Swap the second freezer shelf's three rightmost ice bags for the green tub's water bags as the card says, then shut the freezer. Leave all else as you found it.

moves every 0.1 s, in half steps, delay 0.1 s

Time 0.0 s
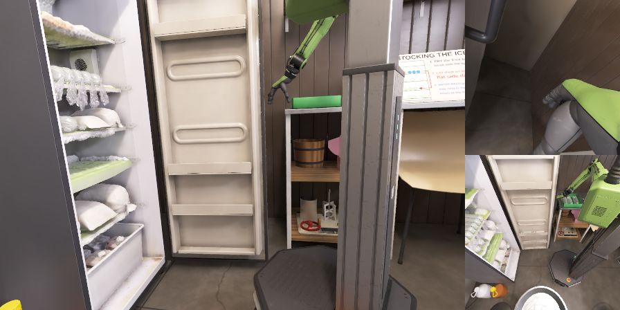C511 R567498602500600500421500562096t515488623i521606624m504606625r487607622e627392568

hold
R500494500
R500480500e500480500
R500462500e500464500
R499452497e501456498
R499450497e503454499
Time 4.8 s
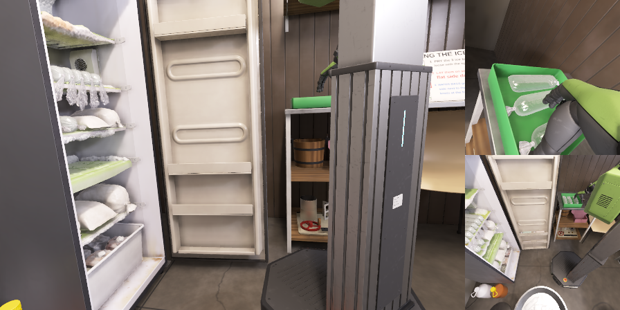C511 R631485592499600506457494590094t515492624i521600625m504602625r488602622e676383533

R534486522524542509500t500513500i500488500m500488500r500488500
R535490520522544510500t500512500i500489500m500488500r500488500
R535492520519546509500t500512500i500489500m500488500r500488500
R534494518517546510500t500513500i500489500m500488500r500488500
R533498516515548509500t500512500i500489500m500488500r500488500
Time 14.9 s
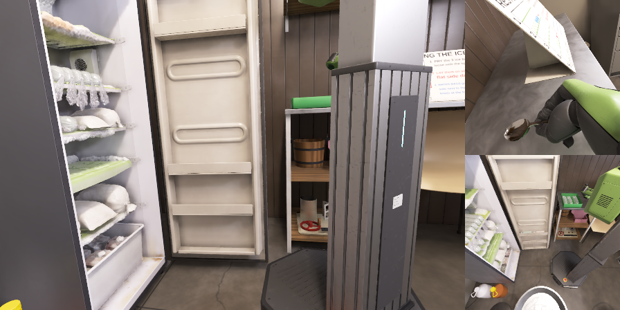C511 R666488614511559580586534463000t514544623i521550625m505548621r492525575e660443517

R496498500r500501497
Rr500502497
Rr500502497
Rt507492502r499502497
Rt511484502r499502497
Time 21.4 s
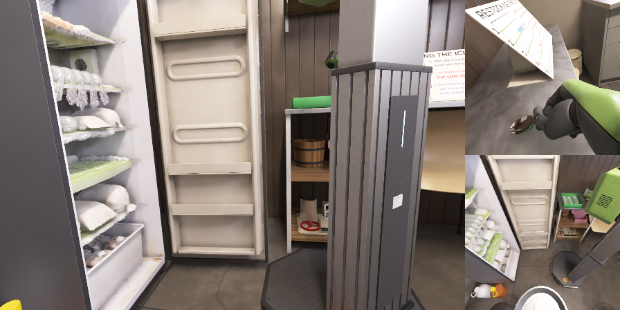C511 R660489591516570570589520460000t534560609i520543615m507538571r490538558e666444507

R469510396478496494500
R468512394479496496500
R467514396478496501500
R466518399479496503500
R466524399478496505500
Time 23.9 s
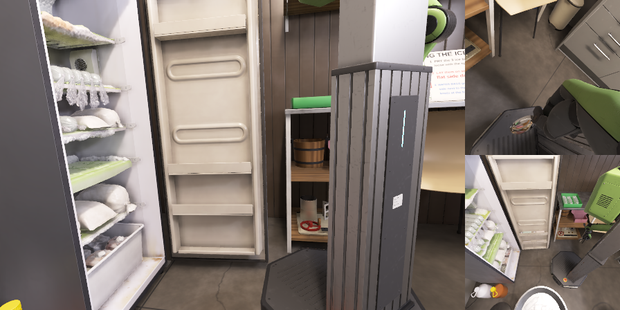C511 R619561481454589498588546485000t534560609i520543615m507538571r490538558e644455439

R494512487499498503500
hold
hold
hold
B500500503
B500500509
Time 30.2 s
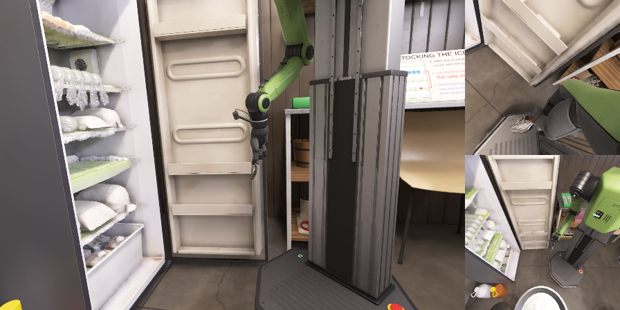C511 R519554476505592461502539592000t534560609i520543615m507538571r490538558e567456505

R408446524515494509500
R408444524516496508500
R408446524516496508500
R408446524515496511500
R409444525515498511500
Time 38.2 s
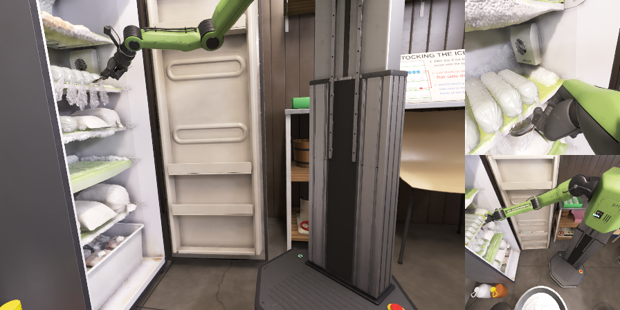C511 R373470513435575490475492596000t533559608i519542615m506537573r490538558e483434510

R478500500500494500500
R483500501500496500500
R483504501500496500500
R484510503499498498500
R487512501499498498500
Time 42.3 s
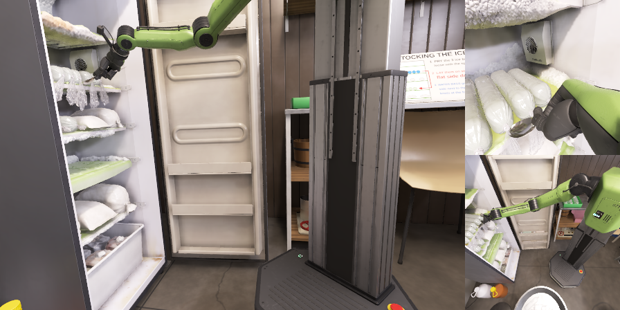C511 R368469512437577487471492595000t534559608i519543615m506538574r490538558e479433504

R501500502
R503500501503500497500
hold
R505502502
R504502500501502497500
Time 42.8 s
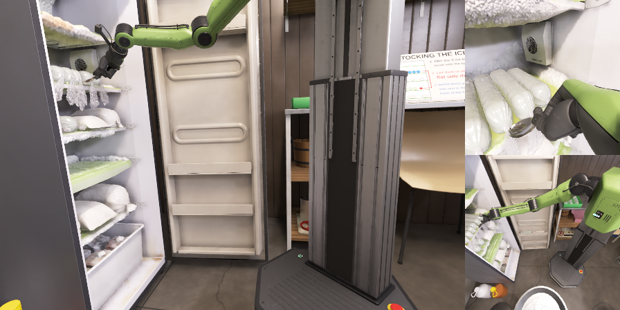C511 R368469512439578489471491595000t533559608i519543615m506538574r490538558e479433504

hold
R502502499
hold
R503502501
R503502501
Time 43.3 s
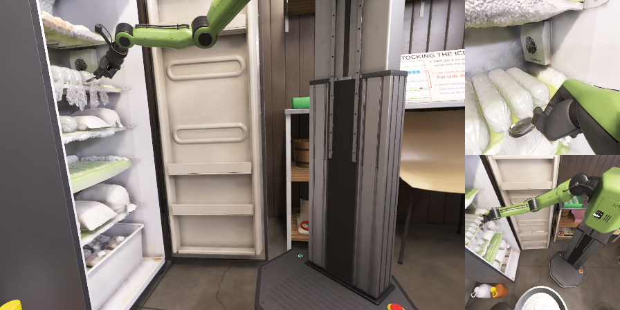C511 R369469512439579489471491595000t533559608i519543615m506538574r490538558e479433504

R504502500
hold
hold
hold
R507500501500502500500
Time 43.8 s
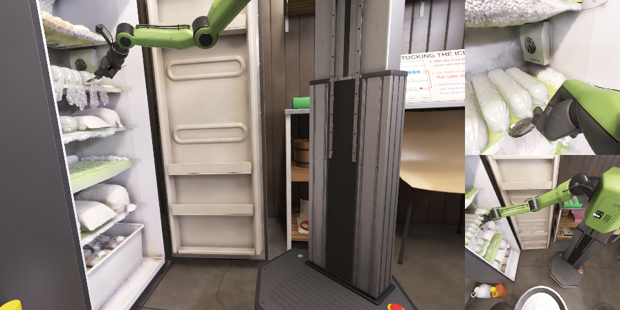C511 R369469512439579489471491595000t533559608i519543615m506538574r490538558e479433505

R515500500501502502500
R522496501502504504500
R527488502502506504500
R536478504504508505500
R546472507505510507500
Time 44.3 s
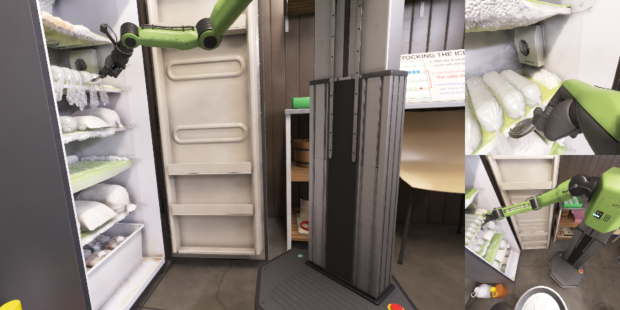C511 R375467513436577494476488596000t533559609i519543615m506538574r490538558e484433512

R549476518507514506500
R543484534508514503500
R524496542507512501500m500500498
R506510539
R485522526498500501500
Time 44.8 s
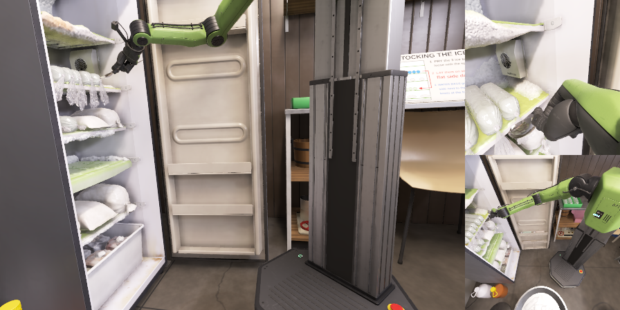C511 R383464521434575504486482597000t533559609i519543615m506538574r490538558e488428520

R472524512496494500500
R468522501495492498500
R471516497495492498500
R475508497496494500500
R480502500
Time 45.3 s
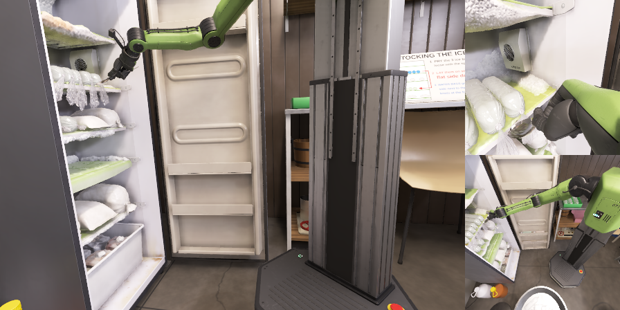C511 R376469522435576497480487597000t533559609i519543615m506538574r490538558e485431514

R483502501498496501500
R485504500498496501500
R487502499
R488502498497498499500
R490504498
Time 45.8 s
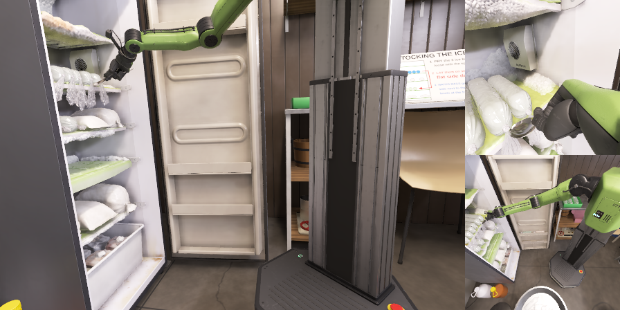C511 R372469522435575494478489597000t533559608i519543615m506538574r490538558e482431511

hold
hold
R496508500498496505500
R496512502496494510500
R495516504493494514500
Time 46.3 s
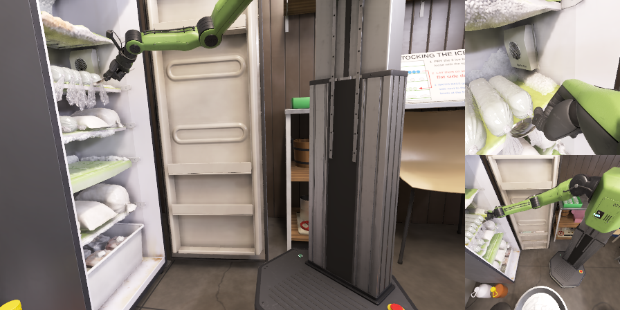C511 R372470523431572490476490597000t533559608i519543615m506538574r490538558e484431513

R494516502490494513500
R494516500488494514500
R494516500489494511500
hold
R490508498496498502500
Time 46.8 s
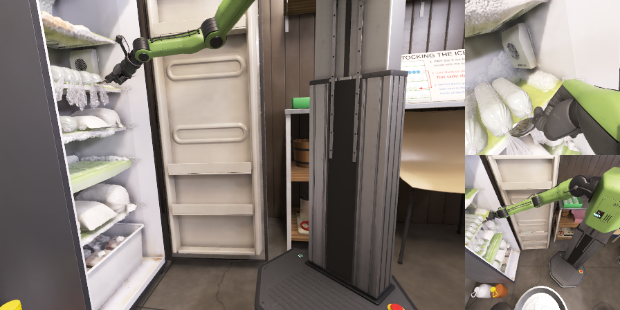C511 R372472524425564482473495596000t533560608i519543615m506538574r490538558e487431516

hold
R492506497
hold
hold
R490506498500498500500
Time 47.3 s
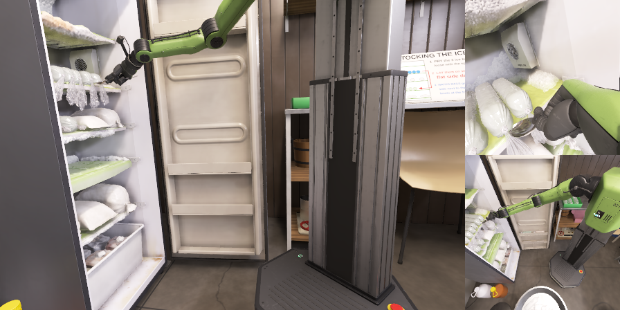C511 R372472524425563482473496596000t533560608i519543615m506538574r490538558e487431516

R487508499498498501500
R486508497496498502500
R483510496496498502500
R492510501498498501500
hold
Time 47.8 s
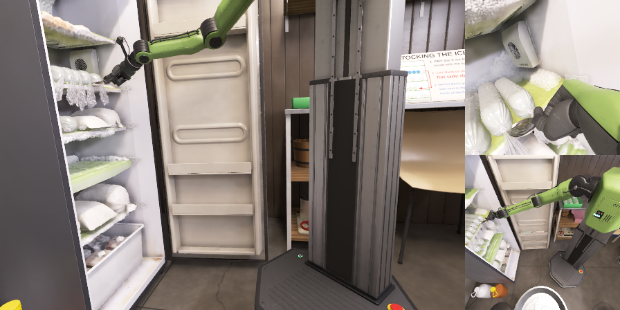C511 R371472523423561479472498596000t533560608i519543615m506538574r490538558e486431516

hold
hold
R497504499503502497500
R497504497504504494500
R498504496506504493500
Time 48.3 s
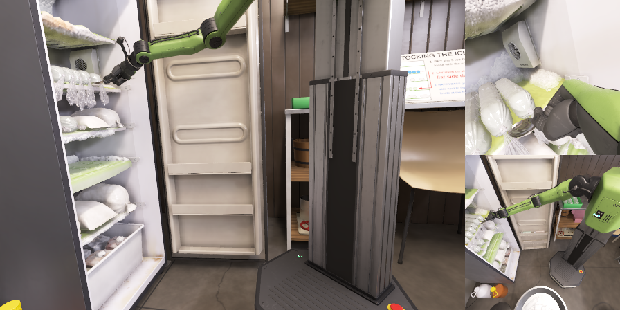C511 R370472523424562480472497596000t533560608i519543615m506538574r490538558e486431515

R498502496506502493500
R497502497506502493500
R498502496505504491500
R498502496505504491500
R498502496505502491500
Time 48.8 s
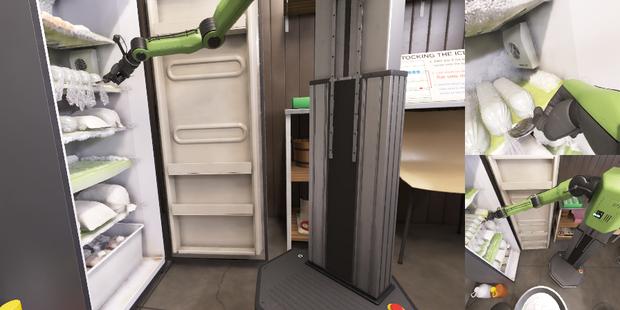C511 R371471523426566485475494597000t533560608i519543615m506538574r490538558e485432514

R498502496505502491500
R498502496505502491500
R497502499505502491500
R497500499506500493500
R499502498506500493500
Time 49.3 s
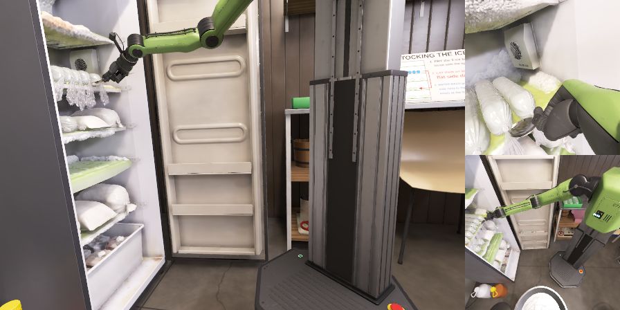C511 R370470522430570488476492597000t533560608i519543615m506538574r490538558e483432512

R499502498503502492500
R499500498503502492500
R499500498503502492500
R499500498504502494500
R500500500504502494500
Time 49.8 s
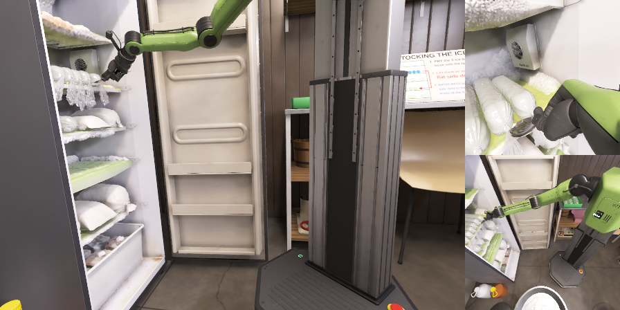C511 R370470522433574491477490597000t533560608i519543615m506538574r490538558e482431511

R500500500504502494500
R499500498503502492500
R499500498
R499500498504500494500
R500500500504500494500
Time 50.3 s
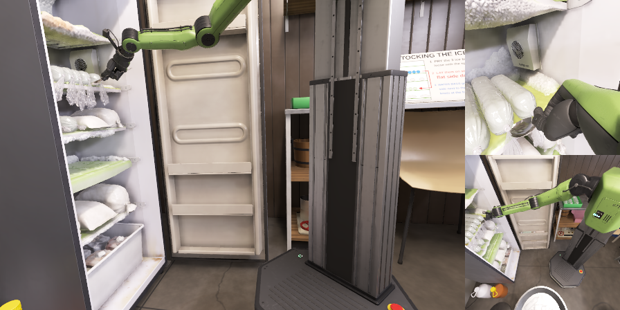C511 R370469522436577494477489597000t533559608i519543615m506538574r490538558e481431509

R499500498503502492500
R501500497
hold
R503502501
R503502501
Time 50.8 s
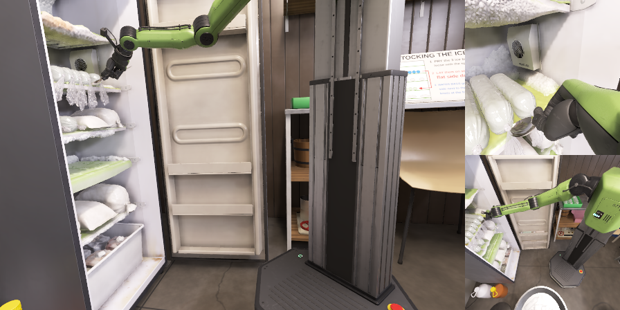C511 R371469522438578495478488597000t533559608i519543615m506538574r490538558e480431508

hold
R502502499
R504502498
hold
R503502501
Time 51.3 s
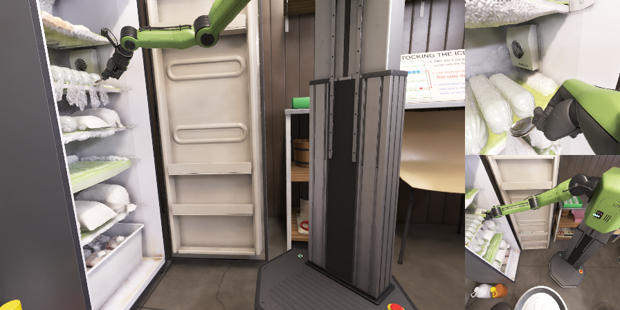C511 R371469522438578495478488597000t533559608i519543615m506538574r490538558e480431509

R503502501
hold
hold
R502502499
R502502499501500497500
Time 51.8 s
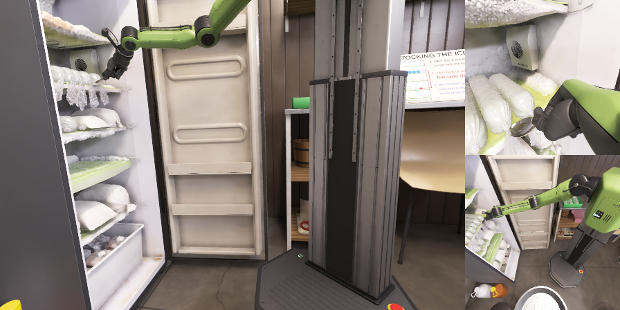C511 R372469522438578496478488597000t533559608i519543615m506538574r490538558e481431509

hold
hold
R507500501500502500500
R513500501501504502500
R516500502
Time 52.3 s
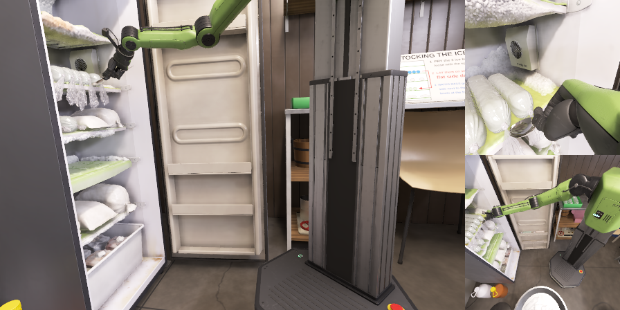C511 R373469522438578497479487597000t533559608i519543615m506538574r490538558e482431511

R516496502501504502500
R526488500503506503500
R534480499504506505500
R544476506507510506500
R547474515508512508500
